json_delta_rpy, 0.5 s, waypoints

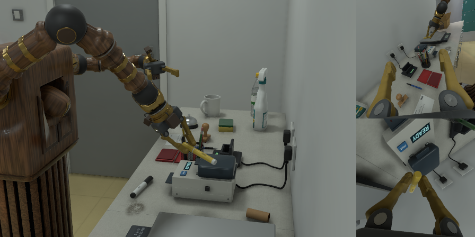R 552 9 180, 54 23 -81, 55 64 54, 15. L 367 463 286, 57 -81 -8, -82 -57 -6, 100. Camera 776 -1144 655, -20 93 -32, 98 21 -1

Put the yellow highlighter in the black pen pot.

{"right": {"position": {"x": -4.5, "y": 81.7, "z": 66.7}, "rotation": {"roll": 29.1, "pitch": 17.1, "yaw": -23.0}, "grip": 0.00}, "left": {"position": {"x": 0.0, "y": 0.0, "z": 0.1}, "rotation": {"roll": -0.2, "pitch": -0.1, "yaw": -0.1}}}
